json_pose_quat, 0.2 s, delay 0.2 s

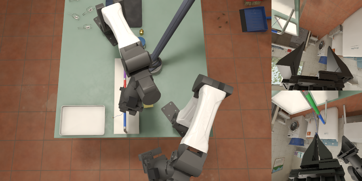R 243 131 233, 63 28 -72, -61 76 -24, 3. L 287 360 193, 57 -28 -77, 38 92 -6, 75. Camera 279 258 1014, -13 -19 -97, -81 58 0
{"right": {"position": [0.243, 0.131, 0.233], "rotation": [0.373, -0.346, 0.861, 0.014], "gripper": 0.003}, "left": {"position": [0.287, 0.360, 0.193], "rotation": [0.324, 0.173, 0.926, -0.091], "gripper": 0.075}}

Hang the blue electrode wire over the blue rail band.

{"right": {"position": [0.205, 0.157, 0.189], "rotation": [0.358, -0.394, 0.847, 0.008], "gripper": 0.000}}
